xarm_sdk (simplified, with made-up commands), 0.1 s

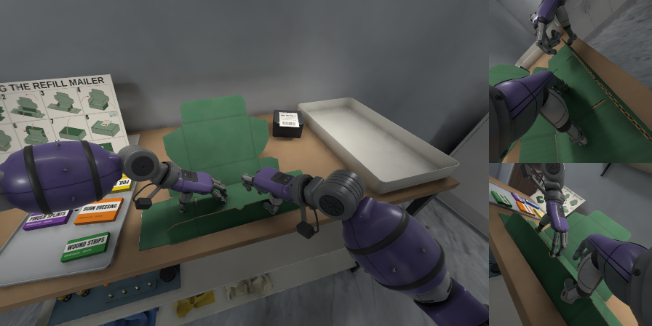R 480 -59 63, 26 26 -93, 66 66 37, 28, tips 15 17 106, 16 78 108, 6 43 75, -10 40 66. L 507 89 15, 9 -1 -100, -22 98 -3, 96, tips 16 13 122, 21 -106 124, 4 -107 126, -12 -107 121. Base. Head -4 42. Camera 166 -6 474, 74 -5 -67, -7 -100 0
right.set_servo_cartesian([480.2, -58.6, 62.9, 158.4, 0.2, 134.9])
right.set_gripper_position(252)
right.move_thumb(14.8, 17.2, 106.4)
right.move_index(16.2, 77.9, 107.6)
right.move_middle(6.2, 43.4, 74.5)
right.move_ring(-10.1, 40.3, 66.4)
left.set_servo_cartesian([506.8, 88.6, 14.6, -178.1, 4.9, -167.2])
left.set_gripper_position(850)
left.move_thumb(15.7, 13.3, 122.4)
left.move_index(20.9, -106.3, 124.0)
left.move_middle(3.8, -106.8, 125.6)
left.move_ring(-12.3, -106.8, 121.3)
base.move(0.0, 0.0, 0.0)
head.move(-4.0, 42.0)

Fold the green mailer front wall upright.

right.set_servo_cartesian([459.2, -76.4, 94.3, 156.7, 0.0, 134.9])
right.set_gripper_position(264)
right.move_thumb(14.7, 15.4, 106.2)
right.move_middle(6.1, 44.2, 74.1)
right.move_ring(-10.1, 41.0, 66.0)
left.set_servo_cartesian([504.0, 89.7, -0.2, -178.9, 4.1, -167.9])
left.set_gripper_position(797)
left.move_thumb(14.7, 4.1, 124.5)
left.move_middle(5.5, -108.5, 126.7)
left.move_ring(-12.2, -107.0, 121.1)
base.move(0.0, -0.2, 0.0)
